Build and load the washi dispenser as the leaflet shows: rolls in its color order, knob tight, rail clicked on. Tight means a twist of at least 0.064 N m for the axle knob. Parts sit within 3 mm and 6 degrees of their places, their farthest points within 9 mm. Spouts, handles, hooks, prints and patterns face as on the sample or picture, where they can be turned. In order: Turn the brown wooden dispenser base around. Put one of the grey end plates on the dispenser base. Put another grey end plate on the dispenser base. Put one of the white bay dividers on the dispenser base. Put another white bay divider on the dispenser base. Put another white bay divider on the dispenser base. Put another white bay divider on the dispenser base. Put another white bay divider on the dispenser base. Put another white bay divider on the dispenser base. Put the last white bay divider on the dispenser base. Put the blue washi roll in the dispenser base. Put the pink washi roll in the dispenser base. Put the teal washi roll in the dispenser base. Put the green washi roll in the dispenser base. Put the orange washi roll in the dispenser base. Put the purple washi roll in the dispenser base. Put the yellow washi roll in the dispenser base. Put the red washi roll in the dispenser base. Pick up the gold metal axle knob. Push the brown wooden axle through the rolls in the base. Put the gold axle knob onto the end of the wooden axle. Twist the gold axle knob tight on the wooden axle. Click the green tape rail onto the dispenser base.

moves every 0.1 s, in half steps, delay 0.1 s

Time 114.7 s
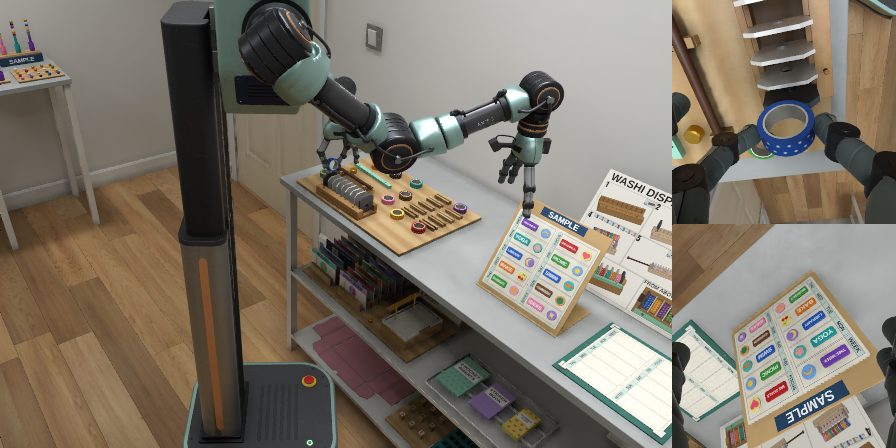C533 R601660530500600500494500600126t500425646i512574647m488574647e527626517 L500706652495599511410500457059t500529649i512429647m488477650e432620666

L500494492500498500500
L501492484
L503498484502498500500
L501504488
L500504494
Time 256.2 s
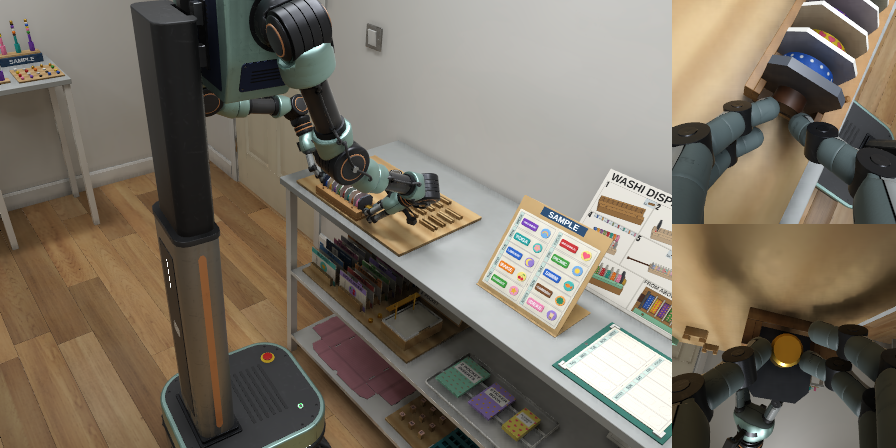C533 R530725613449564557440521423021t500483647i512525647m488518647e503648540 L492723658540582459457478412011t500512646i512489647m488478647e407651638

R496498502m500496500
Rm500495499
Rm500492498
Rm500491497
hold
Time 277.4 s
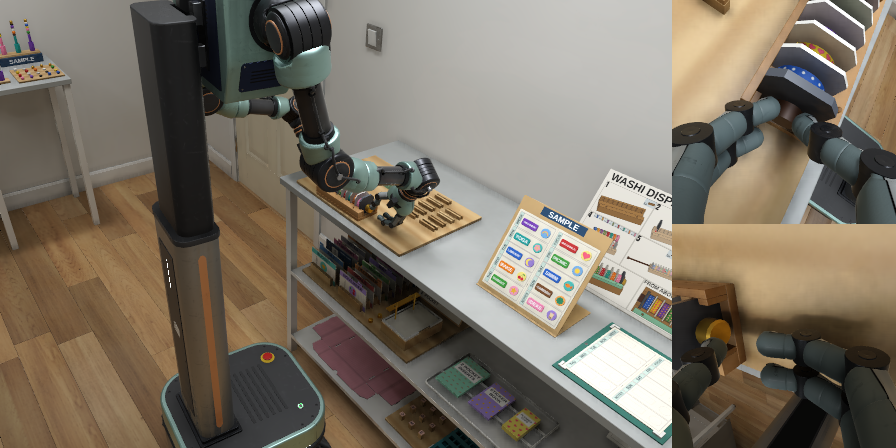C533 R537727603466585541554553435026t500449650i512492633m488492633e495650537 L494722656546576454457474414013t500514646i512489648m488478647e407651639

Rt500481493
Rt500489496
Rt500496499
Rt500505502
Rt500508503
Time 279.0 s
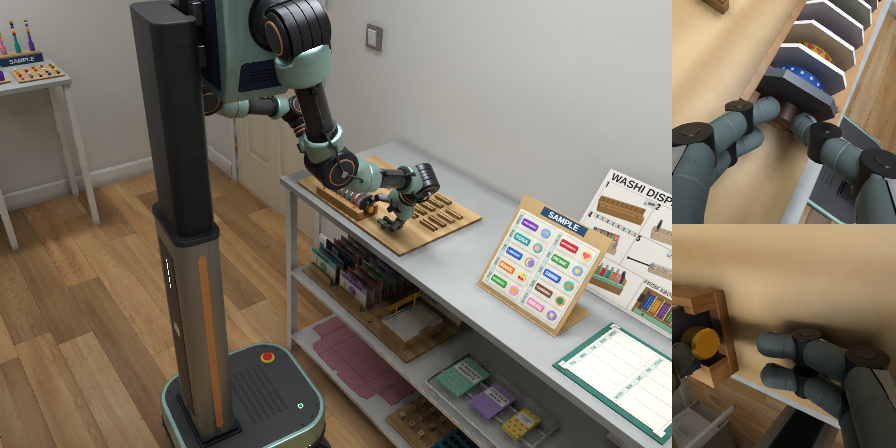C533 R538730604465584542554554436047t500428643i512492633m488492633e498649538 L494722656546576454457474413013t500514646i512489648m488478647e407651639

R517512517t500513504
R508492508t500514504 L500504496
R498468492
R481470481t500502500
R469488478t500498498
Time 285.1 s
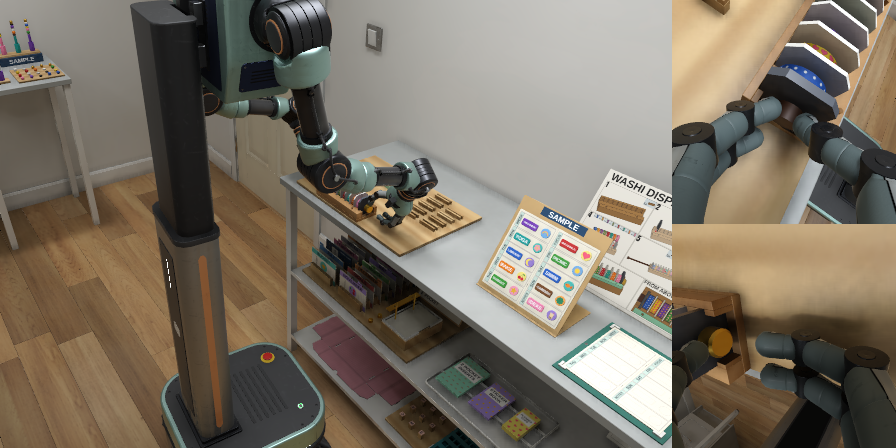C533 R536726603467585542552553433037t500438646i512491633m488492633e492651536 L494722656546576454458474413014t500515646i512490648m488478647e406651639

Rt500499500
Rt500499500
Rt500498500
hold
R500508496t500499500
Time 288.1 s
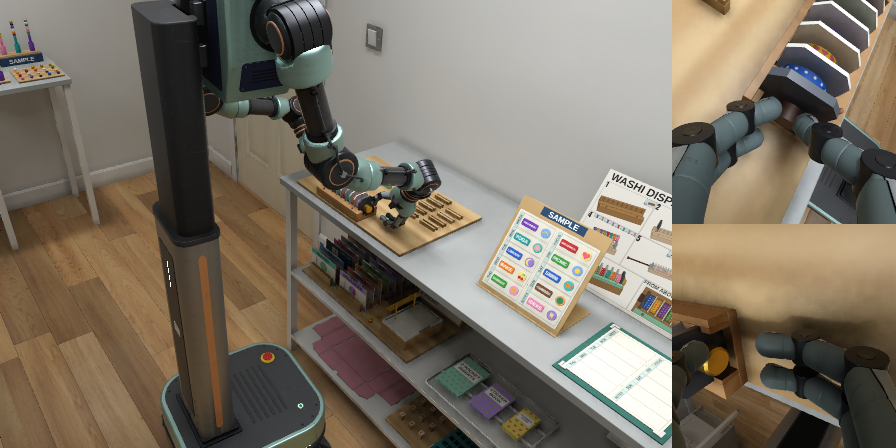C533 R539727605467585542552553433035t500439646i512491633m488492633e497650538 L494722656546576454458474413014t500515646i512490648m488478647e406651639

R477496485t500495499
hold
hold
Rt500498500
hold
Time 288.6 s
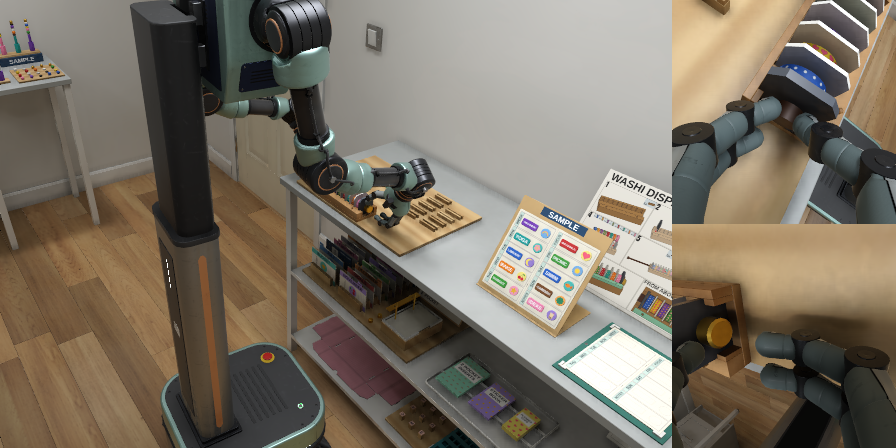C533 R535726603467585542552553433039t500435645i512491633m488492633e492651536 L494722656546576454458474413014t500515646i512490648m488478647e406651639

hold
R500516496t500498500
R504530498
R510522503t500499500
R517508509t500502500
R521510517t500502500
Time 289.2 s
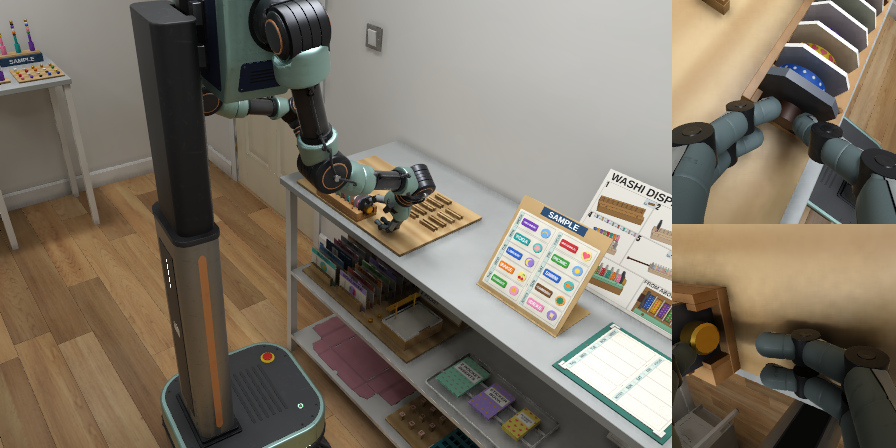C533 R536730602467584543552554434045t500429644i512491633m488492633e495651536 L494722656546576455458474413014t500515646i512490648m488478647e406651639

R521510519t500502500
R511490509t500502500
R498468496t500502500
R479470483t500505501
R467484478t500505502
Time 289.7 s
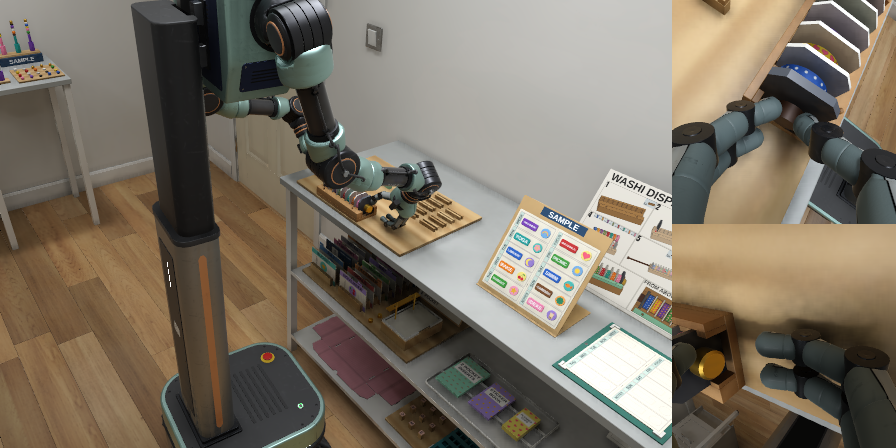C533 R539728605467585542552553433044t500430644i512491633m488492633e497650538 L494722656546576454458474413014t500515646i512490648m488478647e406651639

R477496485
Rt500503501
R500500500
Rt500501500
Rt500498500
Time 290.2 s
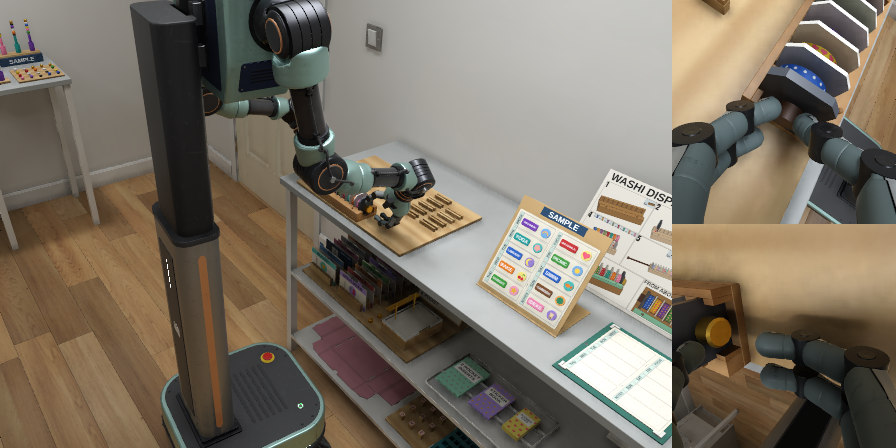C533 R535727602467585542552553433038t500436646i512491633m488492633e492651535 L494722656546576454458474413014t500515646i512490648m488478647e406651639

hold
Rt500499500
R498502500
R498512500
R502524500t500499500
R506522502
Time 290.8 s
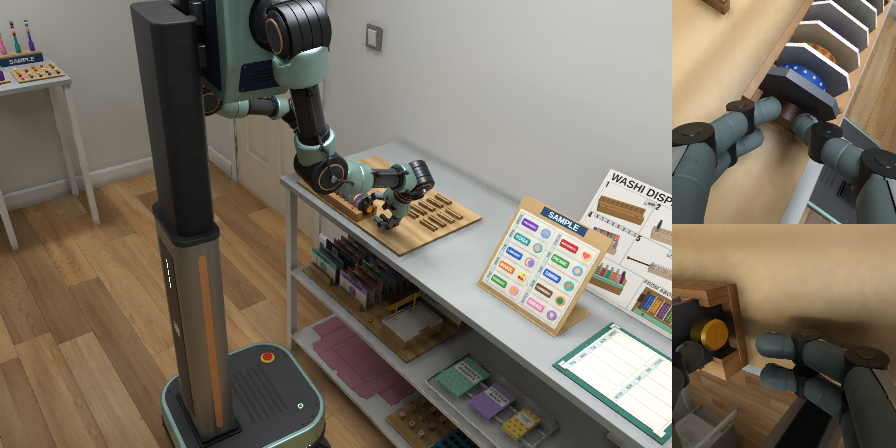C533 R535728603467585542552553433040t500435645i512491633m488492633e492651536 L494722656546576454458474413014t500515646i512490648m488478647e406651639

R512512505t500502500
R519510513t500503500
R523512519t500503500
R519502515t500505501
R504478504t500507502
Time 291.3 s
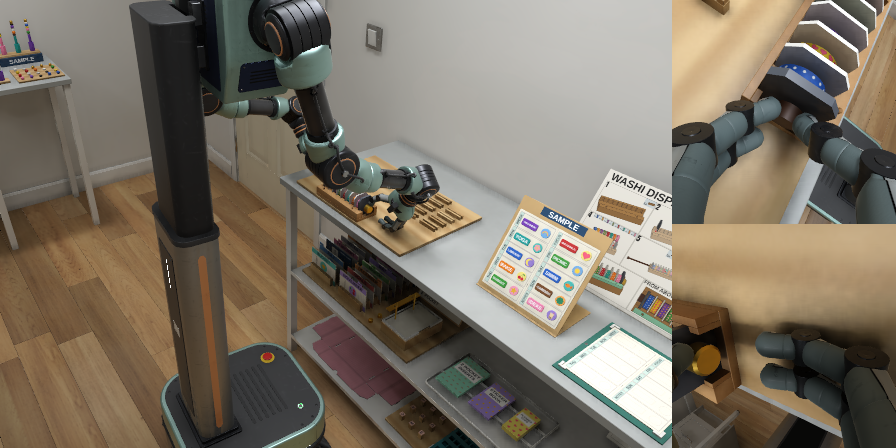C533 R539731606467584543552554434045t500430643i512491633m488492633e498649539 L494722656546576455458474413014t500515646i512490648m488478647e406651639

R489466491t500510502
R471478480t500505501 L498502496
R471492480t500501501
R485498489t500498500
R496498498t500499500
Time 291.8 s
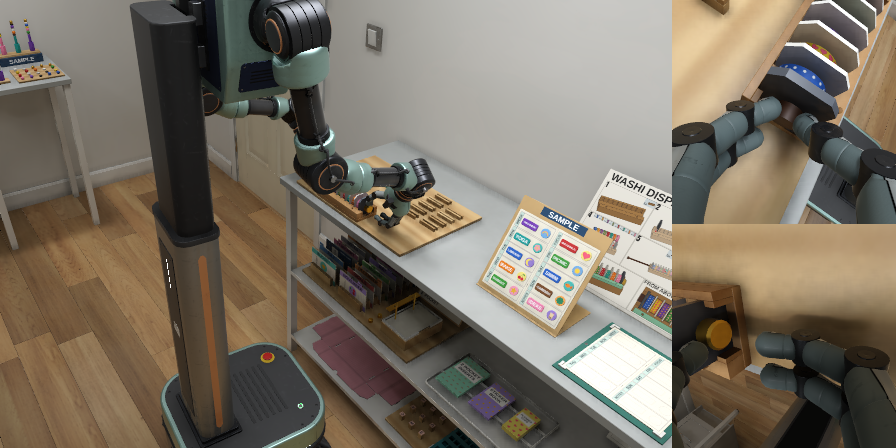C533 R535727603468585542552553433037t500437645i512491633m488492633e492651536 L494722656546576455458474413014t500515646i512490648m488478647e406651639

Rt500499500
Rt500497500
hold
R500502498
R502516498t500501500
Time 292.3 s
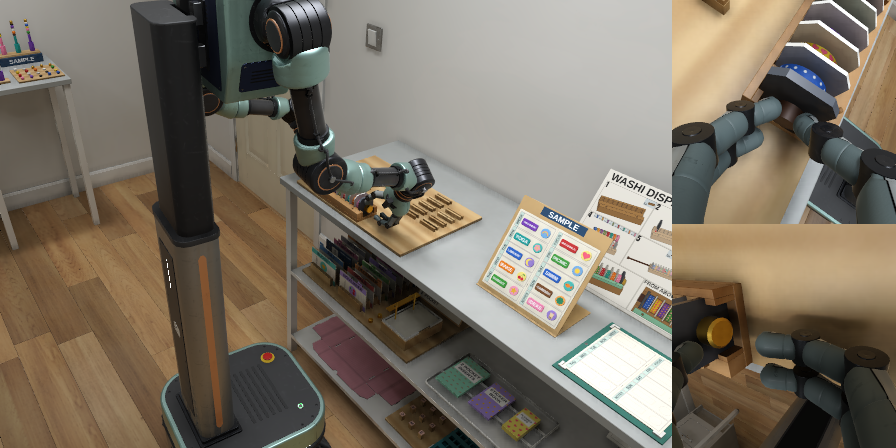C533 R534727603467585542552553433040t500434645i512491633m488492633e491651536 L494722656546576454458474413014t500515647i512490648m488478647e406651639

R506528498
R510520501t500501500
R516510507t500504500
R521510517498500498500t500507502
R523510521t500510503
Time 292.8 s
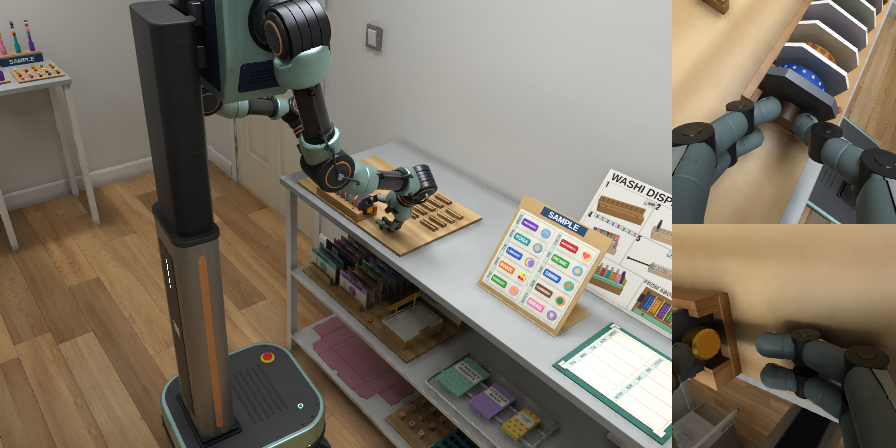C533 R537730604466584543552555434046t500429643i512491633m488492633e496650537 L494722656546576455458474413014t500515646i512490648m488478647e406651639

R513492509t500513504
R498470494t500512503
R479468483t500504500
R467484478t500499499
R475496485t500495498
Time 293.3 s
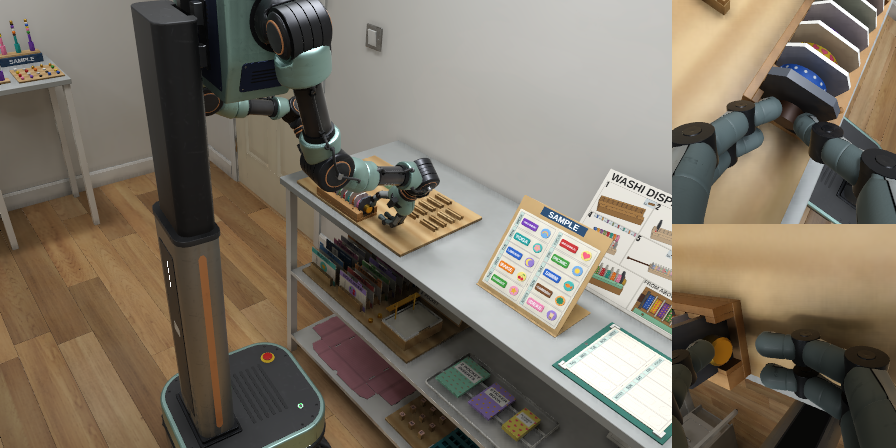C533 R537727604467585542553553434033t500442647i512491633m488492633e495650537 L494722656546576454458474413014t500515647i512490648m488478647e406651639

Rt500493499
hold
Rt500496500
hold
Rt500501500
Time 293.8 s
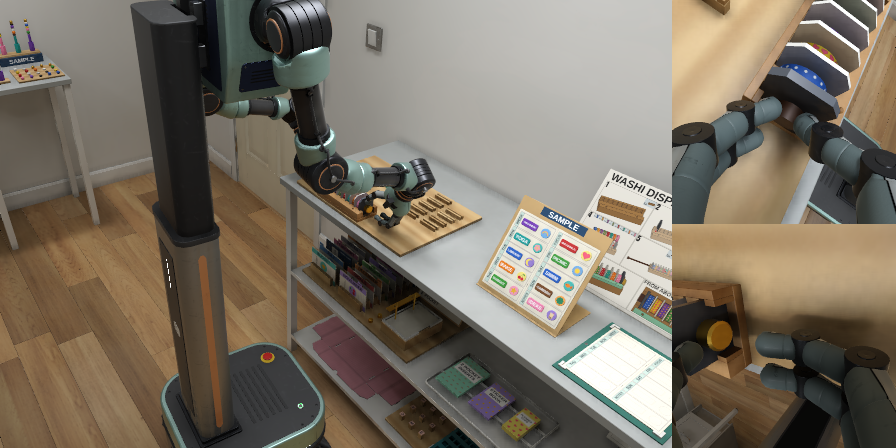C533 R535727603467585542553553434040t500434645i512491633m488492633e492651536 L494722656546576454458474413014t500515647i512490648m488478647e406651639

hold
R500500498t500499500 L498500500i500497498
R504500498 L498496500i500496497
R506500498 L498494498500502500500i500494497
R506500500 L500496496500504500500i500496497
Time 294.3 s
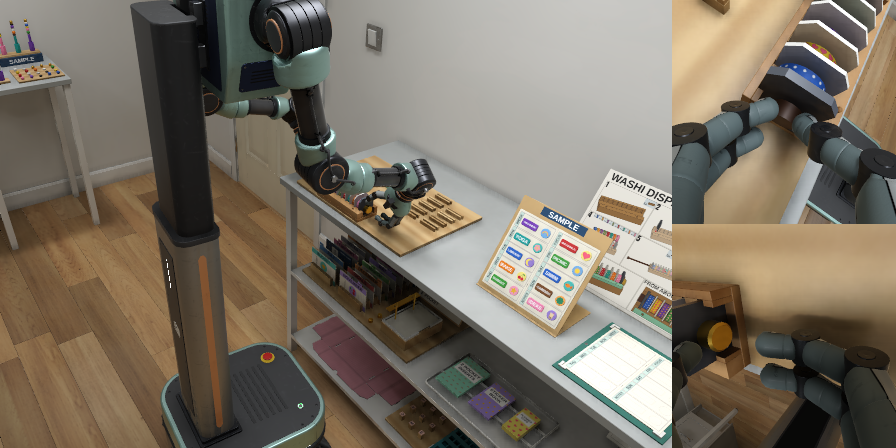C533 R535727603467585542552553434041t500433645i512491633m488492633e492651536 L494722656546576454458474413014t500514646i512488646m488478647e406651639

R504500502 L504500494500504500500t500498500i500499500
R502502502 L504504494i500503502
R502506500 L502506496502502500500
R500512498 L500506496i500506502
R500518498 L500508494i500508501
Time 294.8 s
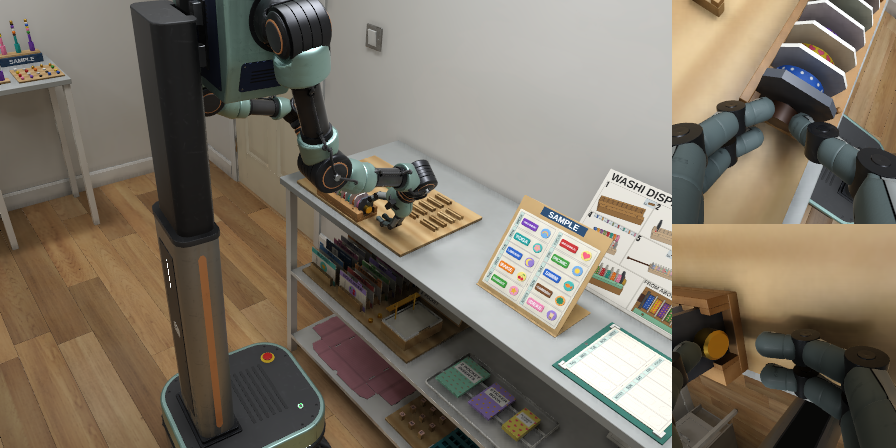C533 R536728603467585542553553434041t500433645i512491633m488492633e494651537 L494722655545576454455474414013t500512646i512486647m488478647e407651639

R500518500 L502512494i500511500
R502516500t500506500 L502516492i500512498
R504514502t500507501 Li500513496
R504512504 L501518490i500513494
Rt500513502
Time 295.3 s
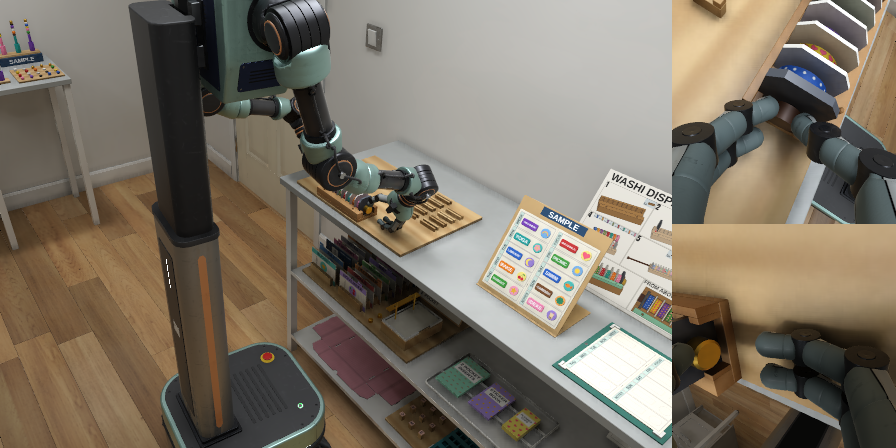C533 R537731604467584543552555434045t500429643i512491633m488492633e497650537 L495723656545576454455475414013t500514646i512488649m488478647e408651639

Rt500517503 Li500500497
Rt500520504 Li500499496
Rt500523504 Li500499496
Rt500523504 Li500502495
Li500506497
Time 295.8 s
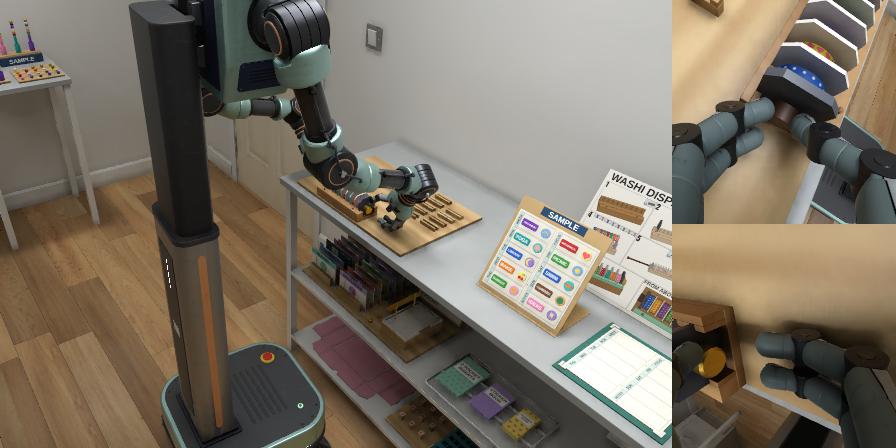C533 R538730605467584544551555434038t500436645i512491633m488492633e498649538 L495723655545576453455474415015t500513646i512485645m488478647e408651639

Rt500515501 Li500511499
Rt500505499
Rt500498497
Rt500494495 Li500505502
Rt500491495 Li500507502
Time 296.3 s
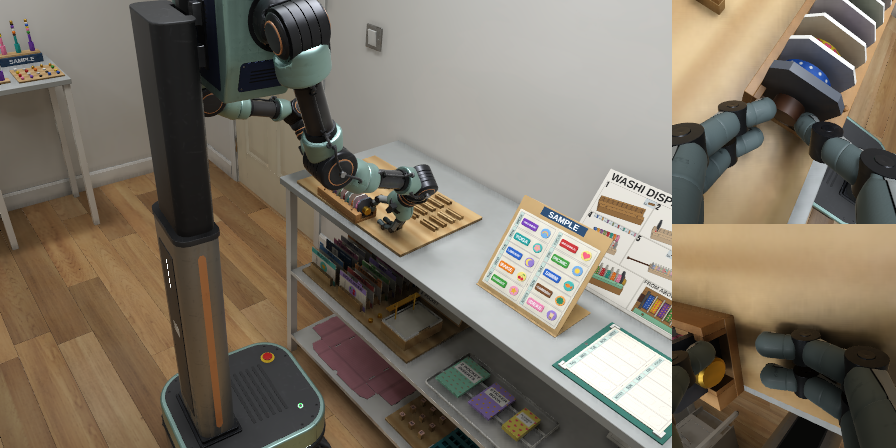C533 R537731605467584543552554434032t500442645i512492633m488492633e497650538 L495724655545576453455474414016t500516647i512487646m488478647e409651638

Rt500490497 Li500508502
Rt500492500 L498508492i500509500
Rt500497503 Li500510498
Rt500504506 Li500510495
Rt500511507
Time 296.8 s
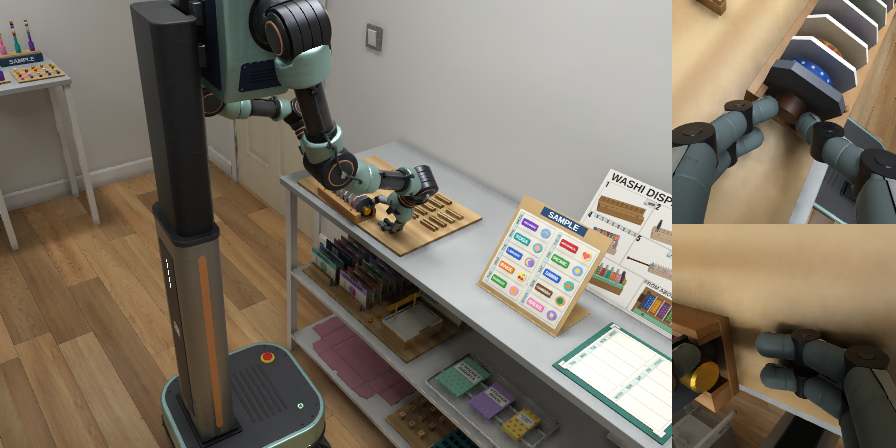C533 R538732604467585542552553433040t500434643i512491633m488492633e497650538 L495724655545576454455475414017t500517648i512488649m488478647e408651638

Rt500515505
Rt500516502 Li500500498
Rt500504499 Li500501497
Rt500497496 Li500502496
Rt500492494 L500508496500500502500i500505496
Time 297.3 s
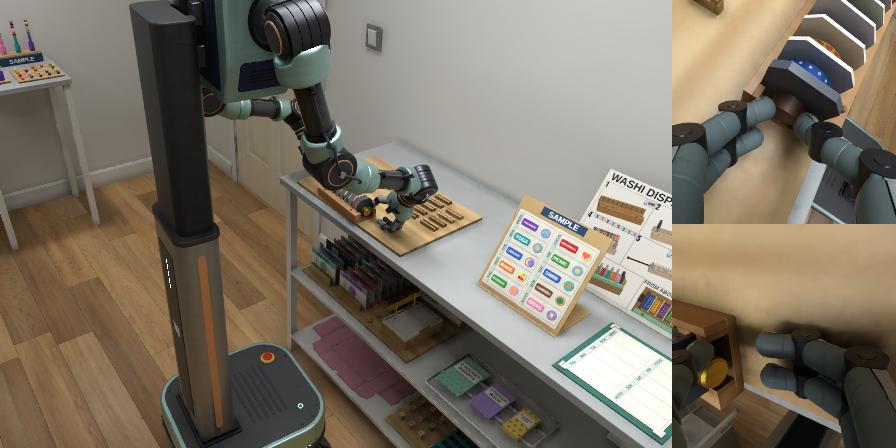C533 R537731604467584543552554434034t500441647i512491633m488492633e497650538 L495724655545576453455474414016t500515647i512486646m488478647e409651638

Rt500490494 Li500508497
Rt500489496 Li500511499
Rt500491500 Li500513500
Rt500496504 Li500513501
Rt500502506 Li500514500
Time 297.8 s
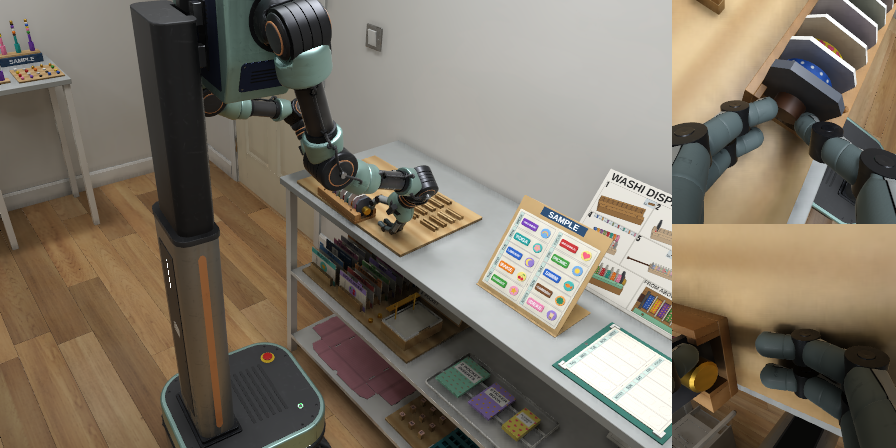C533 R538732603467585542552553433042t500433643i512491633m488492633e497650538 L495724655545576453456474414016t500516647i512488647m488478647e409651639

Rt500506506 Li500514498
R494500504t500508504 Li500512495
Rt500508500
Rt500491496 L499508488i500494499
R496496502t500491496 L497506490i500494499
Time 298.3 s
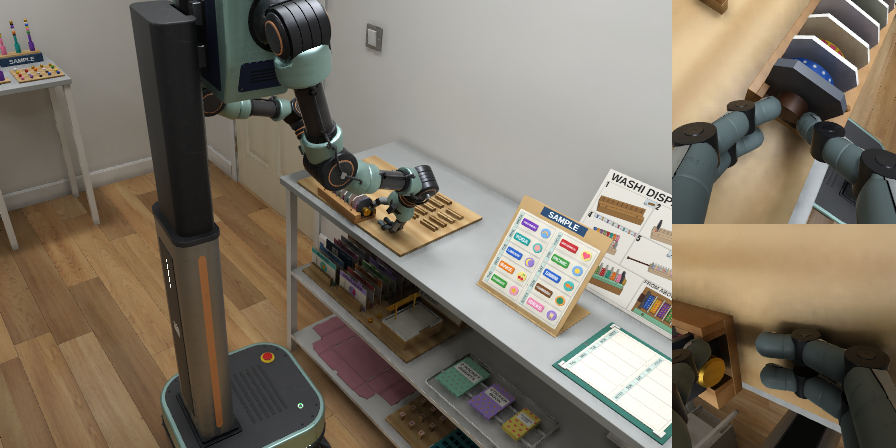C533 R538731604467584543552554434035t500439648i512491633m488492633e497650537 L495724656545576454456474414016t500517648i512490648m488478647e408651639

R496484500t500492495 L498502492i500494499
R496476502t500491495 L498498496i500496498
R498476498t500488494 L498494498i500501498
R495480486500504500500t500488496 L496490502i500506497
R491488474500510500500t500491498 L496486502
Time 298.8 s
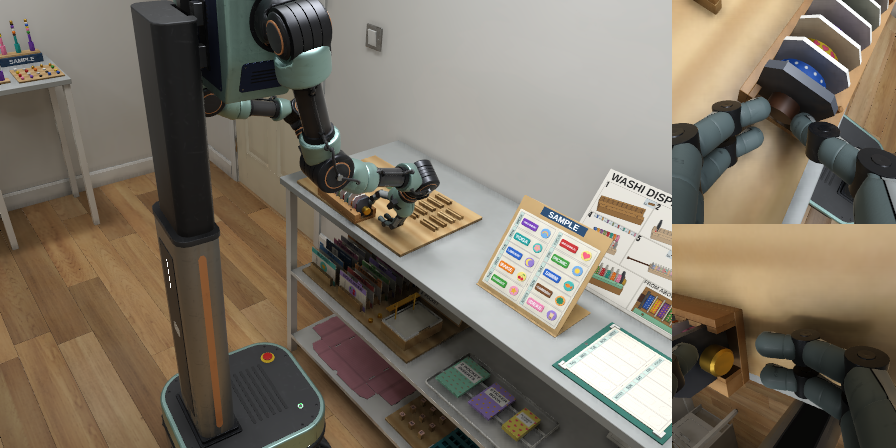C533 R538727603467585542552553433045t500430642i512491633m488492633e495650537 L495723655545576453456474414015t500513647i512483646m488478647e408651638

R483494475500508500500t500498503 L498484500i500504501
R481498483t500506504 L498486498
R487500491t500509504 L498490498
Rt500506502
Rt500503501
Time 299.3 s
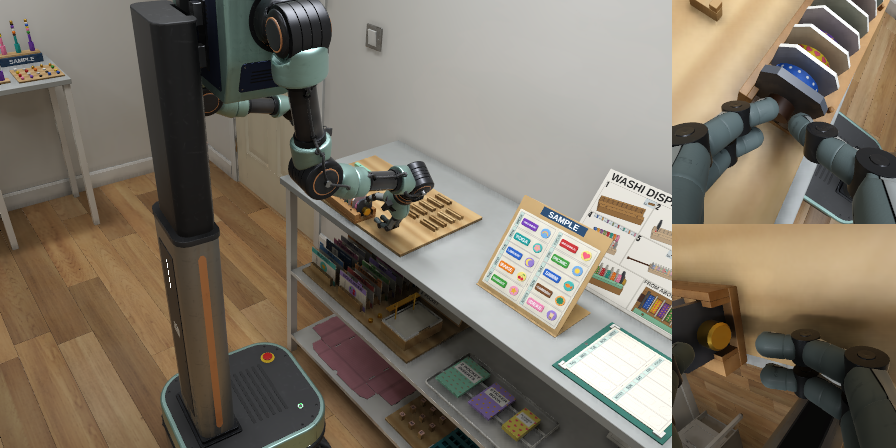C533 R534726599469585544549553431045t500430645i512491633m488492633e489652532 L494720655545576453456474414011t500512646i512488647m488478647e406651639

Rt500502500
Rt500501500 L500498498
R496502494500502500500 L506498498500508500500
R494504492500504500500t500501500 L510500495500514500500
R494506494 L510504495500512500500
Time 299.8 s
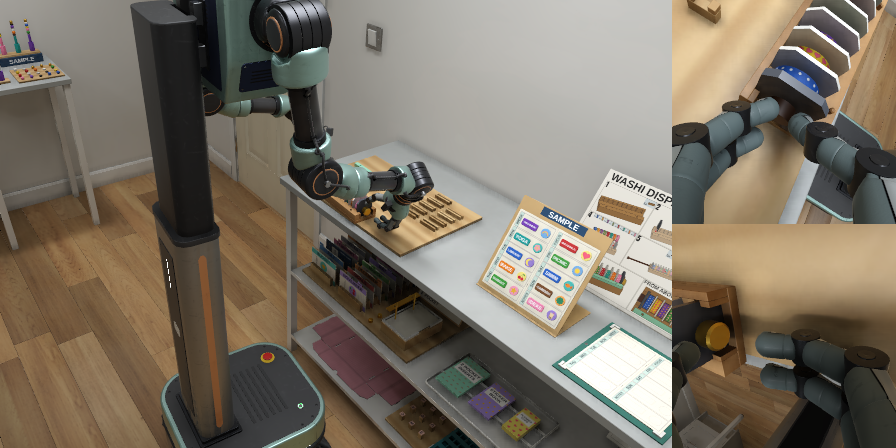C533 R534727598470585544549553431042t500432645i512492633m488492633e489652531 L495720655543576452452474416011t500512646i512488647m488478647e407651639

R496504500 L504508498
R496504502t500501500 L500510498
R498504500t500501500 L500510496
R500512498t500502500 L500508496
R504522498
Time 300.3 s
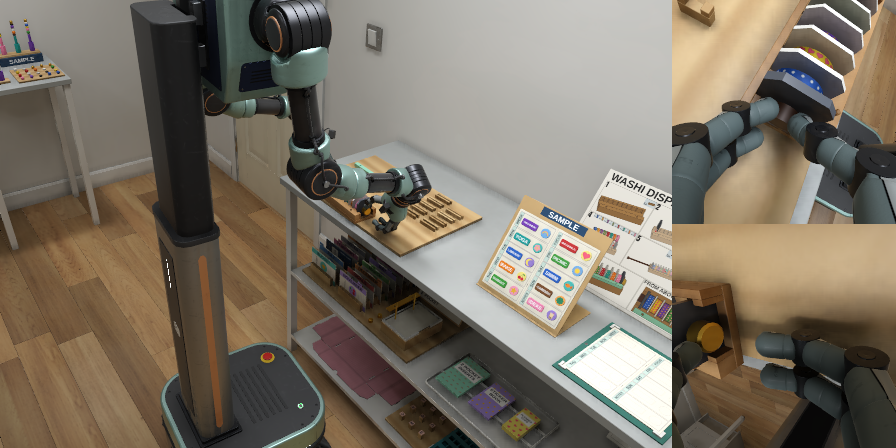C533 R533728598470585544548553430041t500434645i512491633m488492633e488652531 L496722655541576450449474418011t500511646i512488647m488478647e411651640

R508520502t500501500 Li500502500
R514514505t500506501 L500506496
R521512513t500509503 Li500504499
R523514517496502498500t500512504 Li500505499
R512496507t500514504
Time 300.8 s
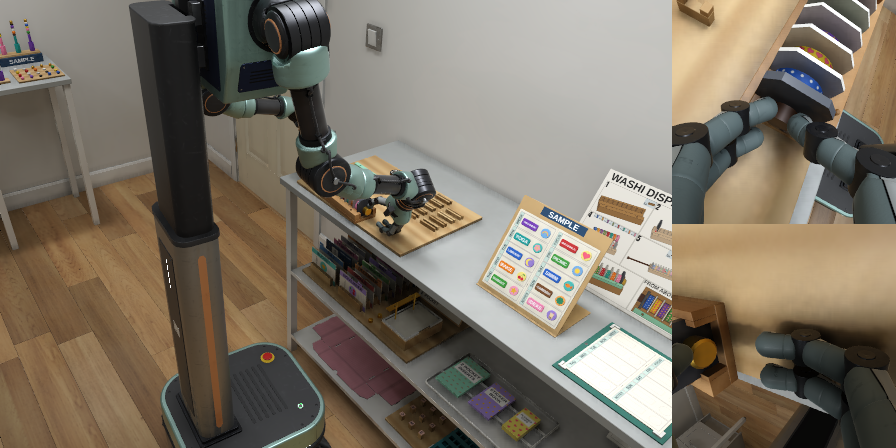C533 R537731601469584546548555431045t500430644i512491633m488492633e494651533 L496722655541576450449474418011t500511646i512488647m488478647e412651640

R498470496t500511503
R479470485t500502500
R467484480t500498499 Li500500499
R475494485t500493498 Li500500498
R492498494
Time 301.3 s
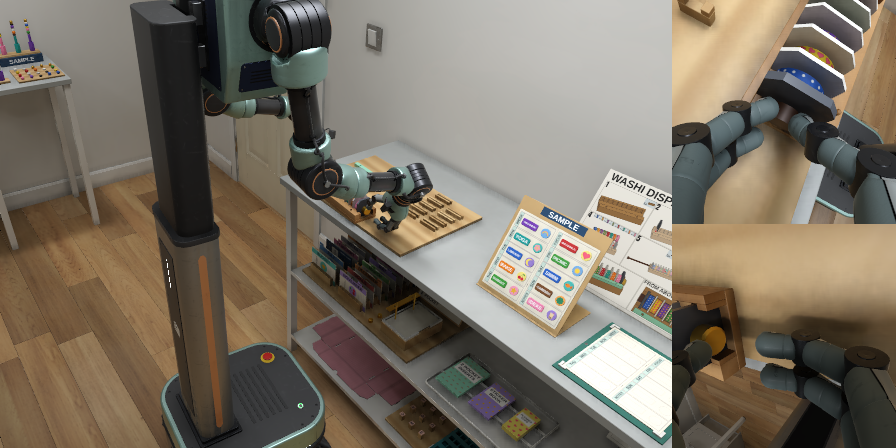C533 R534727598470585544548553430035t500440646i512492633m488492633e489652532 L496722655541576450449474418011t500511646i512488647m488478647e411651640

L500506496i500502497
Rt500497500 Li500504498
Rt500499500 Li500506499
hold
R500498500t500501500
